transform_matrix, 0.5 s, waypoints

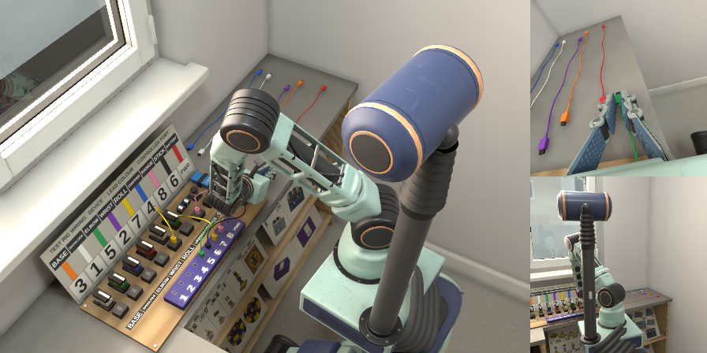R 403 -136 29, 16 -84 -51, -99 -16 -4, 11. Base. Camera -216 727 1187, 40 -54 -74, -81 -59 0
matrix: 0.049 -0.986 0.161 0.403 -0.513 -0.163 -0.843 -0.136 0.857 -0.041 -0.514 0.029; gripper: 0.011
base: 0.000 0.000 0.000

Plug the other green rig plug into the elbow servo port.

matrix: -0.464 -0.877 0.125 0.407 -0.568 0.187 -0.801 -0.099 0.679 -0.443 -0.585 0.093; gripper: 0.000
